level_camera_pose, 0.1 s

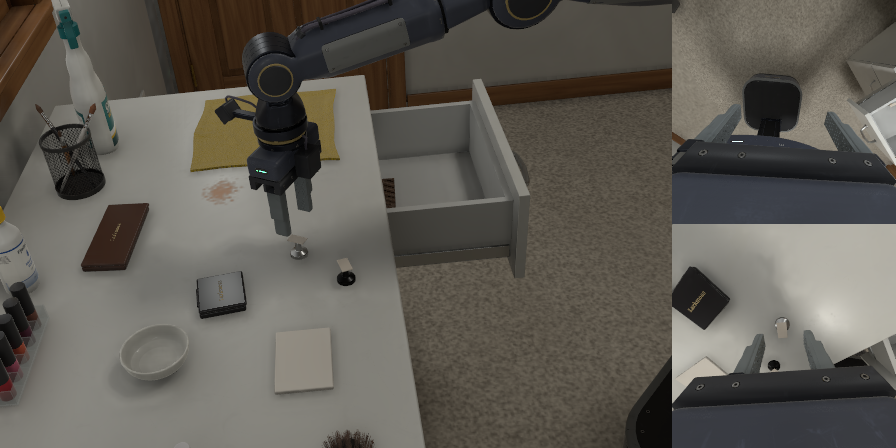R -116 644 890, 0 100 0, 46 0 89, 50. L 405 422 695, 0 100 0, -74 0 67, 110. Camera 1473, -5 60 80, 100 9 0
R471661473500600500546500589050 L601605424500600500426500567110

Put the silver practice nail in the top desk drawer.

R471664472
